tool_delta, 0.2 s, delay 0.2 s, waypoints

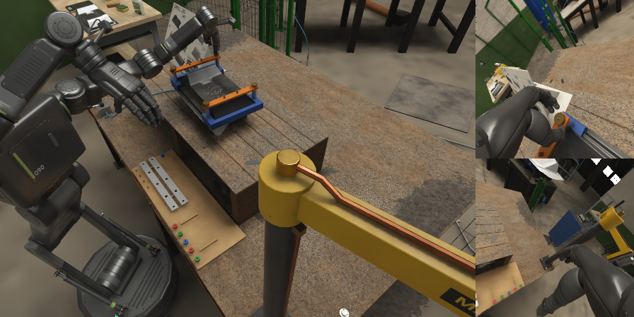R -271 452 595, -1 100 0, 94 0 -33, 96, tips 15 -12 123, 21 106 124, 4 106 125, -13 107 122, -28 104 102. L -140 687 1361, 0 100 1, 2 1 -100, 35, tips 15 -22 124, 24 -72 125, 6 -72 126, -10 -40 66, -22 -40 59. Base. Camera 1090, -4 73 69, 100 5 0

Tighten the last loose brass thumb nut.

R500500500500500500500 L500500505500500501501t501499500i500500500m500500500r500500500l500500500 B500500500
